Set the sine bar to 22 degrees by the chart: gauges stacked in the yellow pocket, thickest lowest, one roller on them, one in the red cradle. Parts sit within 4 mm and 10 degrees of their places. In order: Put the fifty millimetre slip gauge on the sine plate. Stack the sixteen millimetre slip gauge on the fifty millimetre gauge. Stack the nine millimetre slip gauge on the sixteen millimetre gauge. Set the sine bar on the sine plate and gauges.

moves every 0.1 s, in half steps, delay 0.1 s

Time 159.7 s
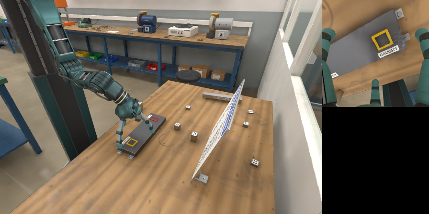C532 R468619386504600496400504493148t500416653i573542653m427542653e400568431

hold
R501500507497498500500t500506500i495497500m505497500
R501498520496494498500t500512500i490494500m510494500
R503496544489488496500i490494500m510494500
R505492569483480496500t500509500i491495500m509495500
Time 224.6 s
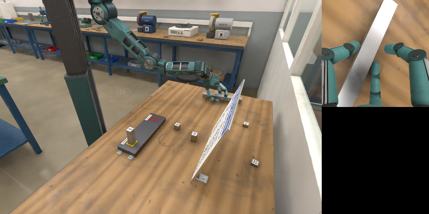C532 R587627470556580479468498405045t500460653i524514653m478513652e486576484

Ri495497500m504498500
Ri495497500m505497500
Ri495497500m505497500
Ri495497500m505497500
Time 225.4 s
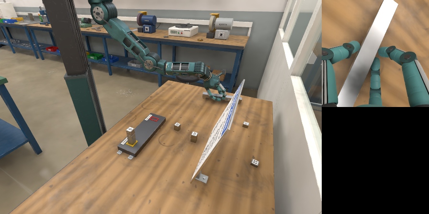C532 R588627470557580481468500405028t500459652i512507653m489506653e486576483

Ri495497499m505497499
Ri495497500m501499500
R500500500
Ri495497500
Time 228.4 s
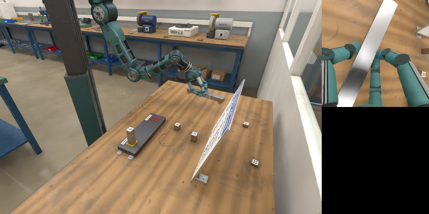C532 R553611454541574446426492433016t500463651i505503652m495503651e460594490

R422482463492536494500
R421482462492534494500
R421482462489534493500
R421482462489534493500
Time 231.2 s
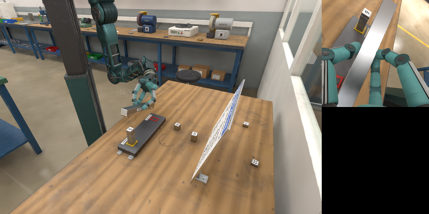C532 R472603414459552425412499547016t500463651i505503652m495503651e430602498

R510498484494502499500
R514502476493502501500
R518504469491500502500
R518504469491500502500
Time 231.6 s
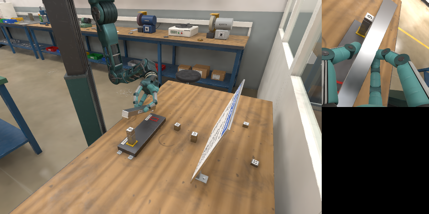C532 R474604410458549424412499548016t500463651i505503652m495503651e432602497

R515508477493500501500
R508512488
R500514497
R498512501
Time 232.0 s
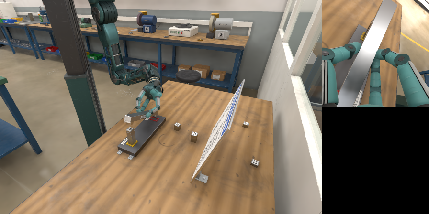C532 R476608405458546422412500548016t500463651i505503652m495503651e434601495

R498510504
R500508503
R503502503
R504498502
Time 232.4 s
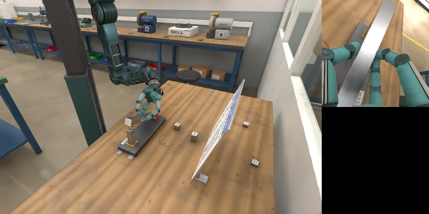C532 R476611405458546422412499548016t500463651i505503652m495503651e434601495

R503496500
R498498501500500497500
R496498501503500495500
R496498501503500495500
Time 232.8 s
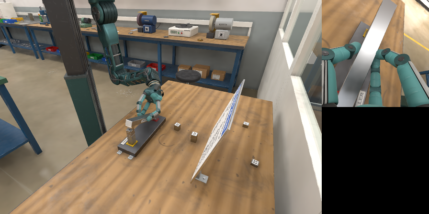C532 R477611404458548423412500548016t500463651i505503652m495503651e434601495

R497498500502500496500
R498498501503500497500
R500498503
R500500503
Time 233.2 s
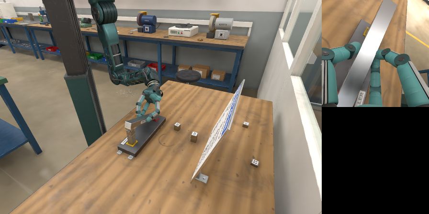C532 R476612404459551424412500547016t500463651i505503652m495503651e434601495

hold
R500500503499500498500
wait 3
R498504501501500502500t500526491i471483475m529483475
R498502501t500509498i489494493m511494493
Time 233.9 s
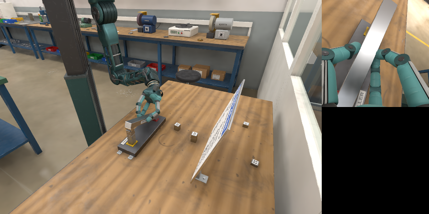C532 R476612404459550424412501548016t500463651i505503652m495503651e434601495

Rt500499500i501500500m499500500
Rt500499500
Rt500499500i501501500m499501500
Rt500499499i501501499m499501499
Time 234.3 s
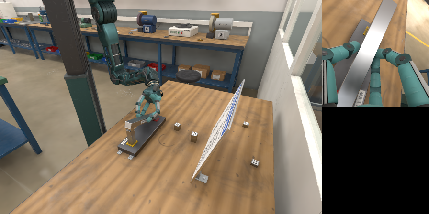C532 R476612404459550424412500548021t500460652i507504653m493504652e434601495

Rt500495500i505503500m494503500
Rt500488500i515509500m484509500
Rt500483501i525515500m475514501
Rt500484501i527516501m473516501
R504494507t500492500i520512500
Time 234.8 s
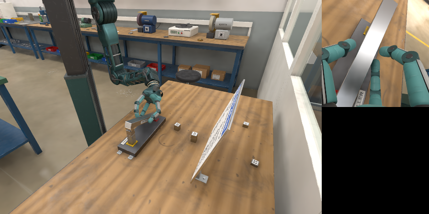C532 R476613404459550424412500548047t500449652i519511652m480511652e434601495

R510486518t500499500
R520474536t500503500
R527462551t500504500
R531448562t500504500
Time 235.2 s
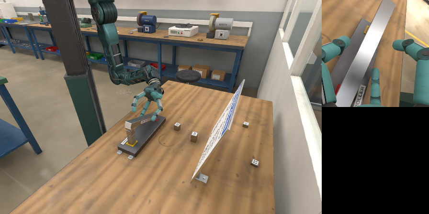C532 R478610408459550424412500547082t500442652i539522652m461522653e434601495

R534442566t500504500
R530444558t500505500
R523452546t500505500
R516466531t500505500
